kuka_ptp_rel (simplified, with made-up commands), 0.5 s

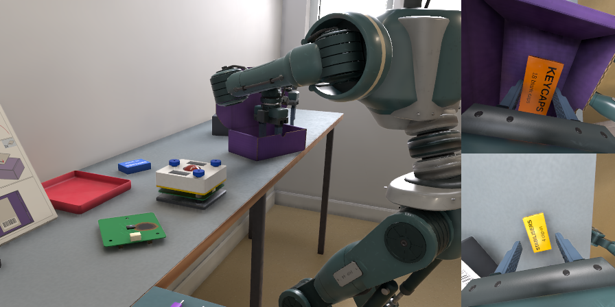R joints 84 27 -92 58 -92 83 -86, 597 -212 49, -1 0 -100, -89 -47 0, 67. L joints 73 10 -84 80 -106 90 -21, 463 -15 27, -2 0 -100, -100 2 2, 57. Torso joints 314. Base. Camera -477 963 372, 73 -63 -27, -65 -76 2

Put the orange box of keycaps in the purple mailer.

R: PTP_REL {A1 -0.01, A2 -0.08, A3 0.00, A4 -0.15, A5 0.01, A6 0.01, A7 -0.07}
L: PTP_REL {A1 -0.80, A2 -0.20, A3 -0.58, A4 -0.66, A5 -0.66, A6 -0.95, A7 0.21}
L: GRIP(67.8)
